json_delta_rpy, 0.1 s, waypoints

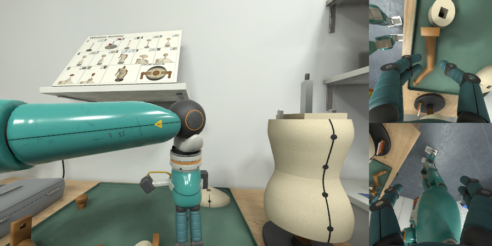R 183 -422 1040, -18 37 -91, -90 -45 0, 116, tips 0 -67 146, 12 66 147, -12 66 147. L 430 -73 881, 5 -1 -100, 99 -11 5, 35, tips 0 27 145, 12 -25 146, -12 -25 146. Base. Head -12 2. Camera 197 -20 1115, 98 -21 -3, -21 -98 0

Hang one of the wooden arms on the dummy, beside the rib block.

{"right": {"position": {"x": -12.7, "y": -1.8, "z": -22.0}, "rotation": {"roll": -0.2, "pitch": 0.0, "yaw": -3.7}, "thumb": {"thumb_x": 0.0, "thumb_y": -0.4, "thumb_z": 0.0}, "index": {"index_x": 0.0, "index_y": -0.4, "index_z": 0.0}, "middle": {"middle_x": 0.0, "middle_y": 0.7, "middle_z": 0.0}}, "left": {"position": {"x": 3.2, "y": -8.6, "z": -8.9}, "rotation": {"roll": 0.2, "pitch": -0.6, "yaw": 1.5}, "grip": 0.29, "thumb": {"thumb_x": 0.0, "thumb_y": 0.6, "thumb_z": 0.0}, "index": {"index_x": 0.0, "index_y": -0.3, "index_z": 0.0}, "middle": {"middle_x": 0.0, "middle_y": -0.3, "middle_z": 0.0}}, "base": {"forward": 0.2, "left": -0.1, "turn_left": 0.0}, "head": {"pan": -0.3, "tilt": 0.3}}
